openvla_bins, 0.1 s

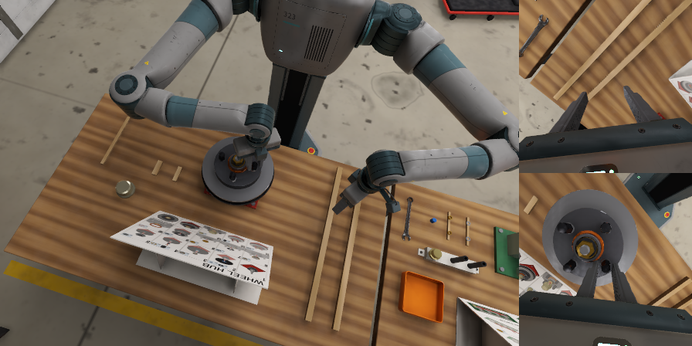R -17 -29 974, -7 39 92, 94 -29 19, 28. L 274 90 924, -6 39 92, -80 53 -28, 80. Base. Camera 1044, 6 -39 -92

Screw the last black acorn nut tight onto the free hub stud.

128 128 128 130 111 89 56 128 128 128 128 128 128 159 128 128 128
